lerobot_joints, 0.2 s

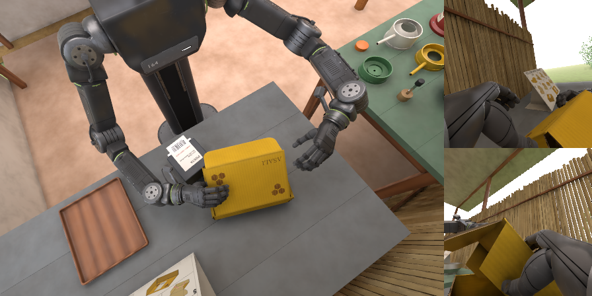R joints 12 23 -17 92 122 -41 -54, 527 -69 125, 16 93 -34, 66 16 74, 45, tips 13 11 105, 17 70 105, 3 69 105, -10 67 103, -23 63 92. L joints 50 43 -39 79 118 -59 -28, 581 147 213, -12 -71 -70, -68 57 -46, 64, tips 12 -1 105, 18 -78 106, 3 -78 105, -10 -78 102, -23 -78 90. Torso joints 709. Base. Camera 683 -113 800, -35 15 -92, 51 86 -6
{"right_j1.pos": 12.5, "right_j2.pos": 22.7, "right_j3.pos": -16.6, "right_j4.pos": 91.9, "right_j5.pos": 121.8, "right_j6.pos": -41.3, "right_j7.pos": -53.5, "right_grip.pos": 56, "right_thumb_x.pos": 12.8, "right_thumb_y.pos": 11.4, "right_thumb_z.pos": 104.5, "right_index_x.pos": 17.3, "right_index_y.pos": 70.0, "right_index_z.pos": 105.4, "right_middle_x.pos": 3.5, "right_middle_y.pos": 68.8, "right_middle_z.pos": 105.2, "right_ring_x.pos": -10.5, "right_ring_y.pos": 67.2, "right_ring_z.pos": 102.6, "right_little_x.pos": -23.0, "right_little_y.pos": 63.1, "right_little_z.pos": 91.8, "left_j1.pos": 49.9, "left_j2.pos": 42.6, "left_j3.pos": -38.7, "left_j4.pos": 79.4, "left_j5.pos": 118.5, "left_j6.pos": -58.9, "left_j7.pos": -27.7, "left_grip.pos": 79, "left_thumb_x.pos": 12.5, "left_thumb_y.pos": -1.3, "left_thumb_z.pos": 104.6, "left_index_x.pos": 17.7, "left_index_y.pos": -77.9, "left_index_z.pos": 105.7, "left_middle_x.pos": 3.4, "left_middle_y.pos": -77.5, "left_middle_z.pos": 105.0, "left_ring_x.pos": -10.3, "left_ring_y.pos": -78.1, "left_ring_z.pos": 102.1, "left_little_x.pos": -22.8, "left_little_y.pos": -78.2, "left_little_z.pos": 90.5, "t1.pos": 708.8, "forward.pos": 0.0, "left.pos": 0.0, "turn_left.pos": 0.0}

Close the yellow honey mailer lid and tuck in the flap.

{"right_j1.pos": 12.5, "right_j2.pos": 23.5, "right_j3.pos": -17.0, "right_j4.pos": 92.4, "right_j5.pos": 120.5, "right_j6.pos": -41.3, "right_j7.pos": -54.5, "right_grip.pos": 37, "right_thumb_x.pos": 12.9, "right_thumb_y.pos": 12.8, "right_thumb_z.pos": 104.5, "right_index_x.pos": 17.8, "right_index_y.pos": 66.7, "right_index_z.pos": 105.3, "right_middle_x.pos": 3.4, "right_middle_y.pos": 65.7, "right_middle_z.pos": 104.8, "right_ring_x.pos": -10.5, "right_ring_y.pos": 65.7, "right_ring_z.pos": 102.4, "right_little_x.pos": -23.1, "right_little_y.pos": 63.7, "right_little_z.pos": 91.8, "left_j1.pos": 63.4, "left_j2.pos": 44.7, "left_j3.pos": -52.6, "left_j4.pos": 92.6, "left_j5.pos": 96.9, "left_j6.pos": -58.6, "left_j7.pos": -3.3, "left_grip.pos": 91, "left_thumb_x.pos": 12.5, "left_thumb_y.pos": 4.7, "left_thumb_z.pos": 104.6, "left_index_x.pos": 17.7, "left_index_y.pos": -82.9, "left_index_z.pos": 105.7, "left_middle_x.pos": 3.4, "left_middle_y.pos": -83.5, "left_middle_z.pos": 105.0, "left_ring_x.pos": -10.4, "left_ring_y.pos": -83.1, "left_ring_z.pos": 102.1, "left_little_x.pos": -23.7, "left_little_y.pos": -83.2, "left_little_z.pos": 88.5, "t1.pos": 708.8, "forward.pos": 0.0, "left.pos": 0.1, "turn_left.pos": 0.0}
